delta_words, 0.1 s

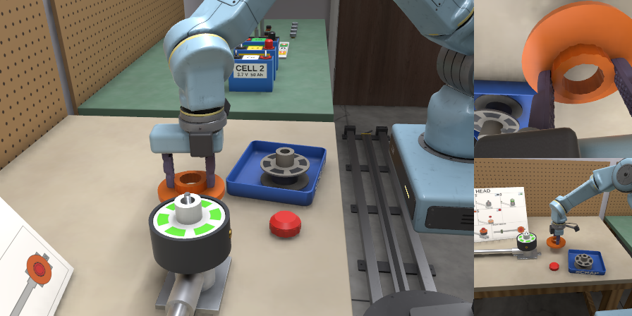R -59 357 617, -1 100 -1, -100 -1 3, 50. Camera 426, -2 46 89, 100 3 0

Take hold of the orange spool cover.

R right 2 up 50 near 20 tipaway 0 close 10
